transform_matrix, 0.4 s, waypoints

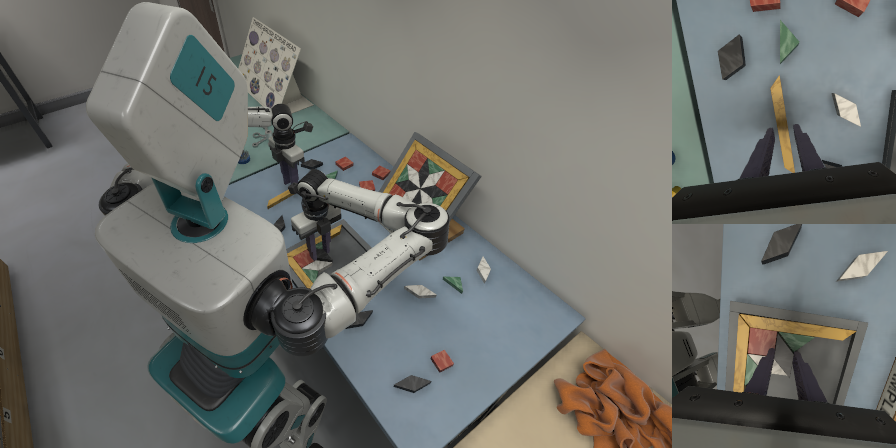R 363 -28 43, 0 0 -100, 94 -34 1, 33. L 542 227 46, 0 0 -100, -26 -97 0, 35. Camera -171 -483 927, 54 40 -74, 57 -82 -2
right matrix: 0.339 0.941 0.005 0.363 0.941 -0.339 -0.003 -0.028 -0.001 0.006 -1.000 0.043; gripper: 0.033
left matrix: 0.967 -0.256 0.000 0.542 -0.256 -0.967 -0.001 0.227 0.000 0.001 -1.000 0.046; gripper: 0.035

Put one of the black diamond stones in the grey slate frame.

right matrix: 0.340 0.941 0.006 0.363 0.941 -0.340 -0.003 -0.028 -0.001 0.006 -1.000 0.038; gripper: 0.028
